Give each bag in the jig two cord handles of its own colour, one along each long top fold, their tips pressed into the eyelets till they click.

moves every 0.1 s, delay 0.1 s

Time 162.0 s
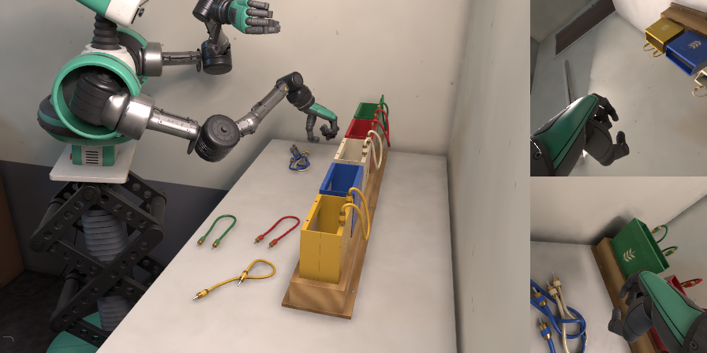C525 R542643612501600492596501529010t518529607i518565608m506543574r490541566l479539560e468609542 L508544554599511496504500600011t517471607i517435608m506457574r490460566l478461559e459581651

R500513499504504506500
R500508499503503504500
hold
hold
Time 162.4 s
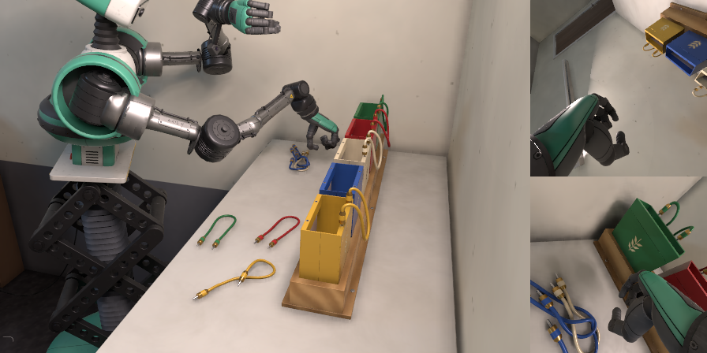C525 R542648612493600498597507524010t518529607i518565608m506543574r490541566l479539560e468610542 L508544554599511496504500600011t517471607i517435608m506457574r490460566l478461559e459581651

hold
R500500500 B499501505
B498503519
B496505537
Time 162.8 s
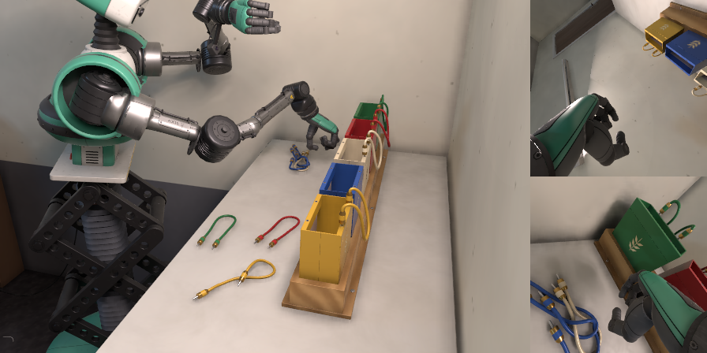C525 R541648615493600498596507526010t518529607i517565608m506543574r490541566l479539560e468610544 L509545556599511498502500600011t517471607i517435608m506457574r490460566l478461559e457581653

B495506552
B494507557
B494507553
B495506540
